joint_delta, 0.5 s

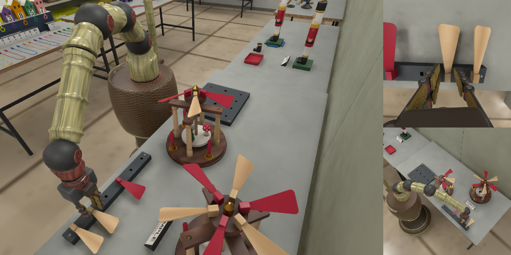R joints 66 46 22 58 -5 56 -67, 321 -685 36, -7 -1 -100, 8 -100 0, 33. Torso joints 194. Base. Camera 814 -846 726, -38 65 -66, 87 48 -3

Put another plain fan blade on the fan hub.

R500500500500500500500467 B500500500
